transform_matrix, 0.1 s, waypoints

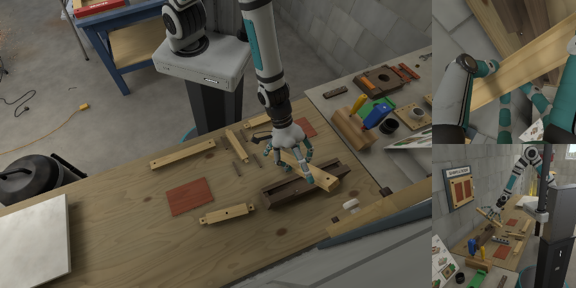R 306 488 218, 31 50 -81, -83 56 3, 41, tips 0 -25 147, 112 -36 129, 17 25 148, -16 26 148, -111 -36 130. Base. Camera 683 422 906, -44 -26 -86, -40 91 -7
matrix: -0.471 -0.825 0.311 0.306 -0.654 0.564 0.504 0.488 -0.591 0.034 -0.806 0.218; gripper: 0.041; thumb: 0.000 -0.025 0.147; index: 0.112 -0.036 0.129; middle: 0.017 0.025 0.148; ring: -0.016 0.026 0.148; little: -0.111 -0.036 0.130
base: 0.000 0.000 0.000

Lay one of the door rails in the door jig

matrix: -0.734 -0.556 0.389 0.291 -0.260 0.761 0.595 0.497 -0.627 0.335 -0.703 0.223; gripper: 0.027; thumb: 0.000 -0.010 0.139; index: 0.112 -0.037 0.128; middle: 0.012 0.013 0.143; ring: -0.012 0.015 0.145; little: -0.112 -0.037 0.129
base: -0.001 0.000 0.000
